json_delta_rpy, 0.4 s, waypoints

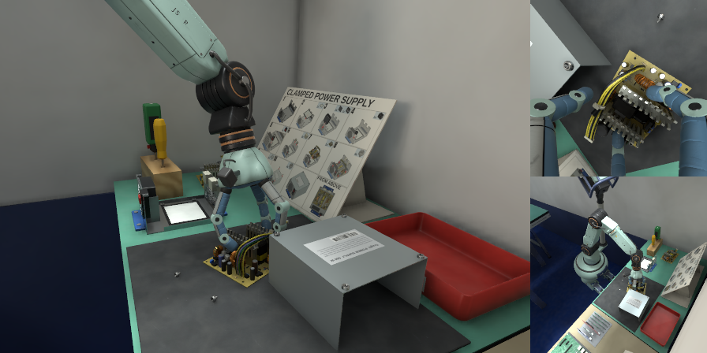R 455 -36 50, 12 -29 -95, -40 86 -32, 77, tips 0 -45 146, 42 24 146, -41 23 146. Base. Camera 247 -522 330, 39 87 -31, 91 -41 1

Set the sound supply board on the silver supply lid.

{"arm": {"position": {"x": -0.1, "y": -0.2, "z": 3.4}, "rotation": {"roll": -0.1, "pitch": 0.0, "yaw": 0.0}, "grip": 0.60, "thumb": {"thumb_x": 0.0, "thumb_y": -0.8, "thumb_z": 1.1}, "index": {"index_x": 3.9, "index_y": 3.0, "index_z": 0.7}, "middle": {"middle_x": -3.0, "middle_y": 3.6, "middle_z": 0.2}}, "base": {"forward": 0.0, "left": 0.1, "turn_left": 0.0}}
